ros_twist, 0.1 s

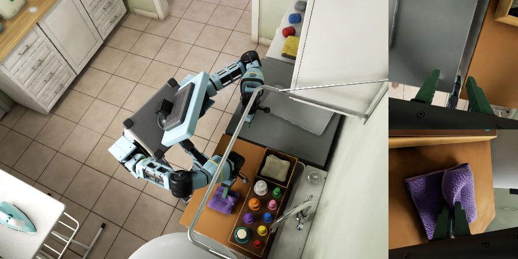R 504 -46 53, 20 -67 -71, 21 -68 70, 7. L 367 327 156, 1 0 -100, 29 -96 1, 47. Base. Camera 879 -318 1596, -43 25 -87, 72 68 -16

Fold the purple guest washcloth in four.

right_twist: {linear: {x: 0.006, y: -0.008, z: 0.014}, angular: {x: 0.00, y: 0.00, z: 0.00}}
right_gripper: {position: 0.020}
left_twist: {linear: {x: 0.000, y: 0.000, z: 0.000}, angular: {x: 0.00, y: 0.00, z: 0.00}}
left_gripper: {position: 0.047}
cmd_vel: {linear: {x: 0.000, y: 0.000}, angular: {z: 0.00}}
